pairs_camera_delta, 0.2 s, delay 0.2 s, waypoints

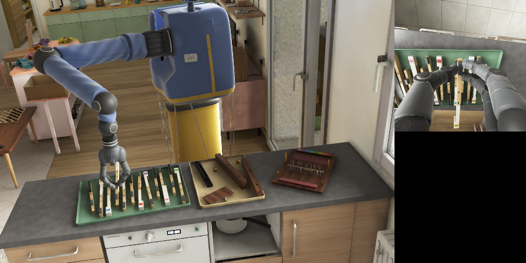R -339 214 1754, 4 89 45, -99 10 -11, 4, tips 0 -14 176, 15 13 177, -15 14 178. Base. Camera 1131, -8 -89 -45

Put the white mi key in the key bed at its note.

position x=+117 y=-17 z=+11 rotation rx=+0.9 ry=+5.1 rz=+2.5 grip=-4 thumb thumb_x=+0 thumb_y=+27 thumb_z=-15 index index_x=+0 index_y=-21 index_z=-10 middle middle_x=+0 middle_y=-22 middle_z=-10 | base forward=+0 left=+0 turn_left=+0.0
